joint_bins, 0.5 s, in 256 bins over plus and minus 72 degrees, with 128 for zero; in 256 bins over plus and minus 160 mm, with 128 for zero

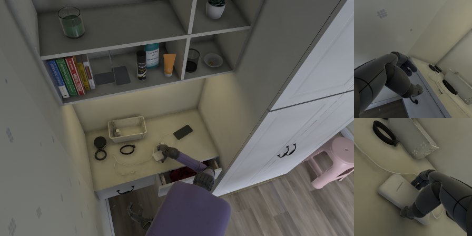R joints -1 34 14 126 15 -88 37, 427 -441 20, 2 -2 -100, 85 -52 3, 61, tips 17 4 106, 26 80 107, 7 81 107. L joints 19 21 -71 121 -53 -61 151, 400 -27 62, 54 -82 -21, -84 -55 0, 36, tips 17 -15 106, 26 -66 107, 7 -66 107. Torso joints 285. Camera 118 291 1688, 18 -53 -83, -89 -44 9

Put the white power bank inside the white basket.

124 127 129 140 127 120 131 143 128 128 128 128 128 128 128 128 128 128 128 128 128 128 128 128 110 128 128 128 128 128 128 128 128 128 128
